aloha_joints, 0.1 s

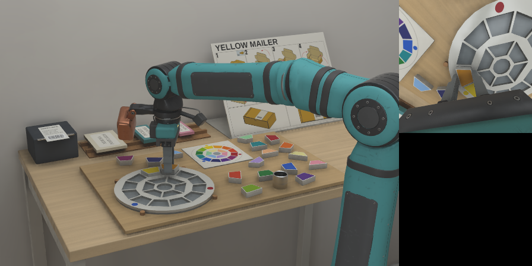R joints -44 -9 108 0 80 -36, 424 352 43, 0 0 -100, -99 17 0, 31. Camera -981 401 667, 93 -8 -36, -9 -100 0
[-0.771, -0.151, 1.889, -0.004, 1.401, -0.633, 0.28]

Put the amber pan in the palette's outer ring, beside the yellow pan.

[-0.772, -0.151, 1.901, -0.004, 1.389, -0.632, 0.00]
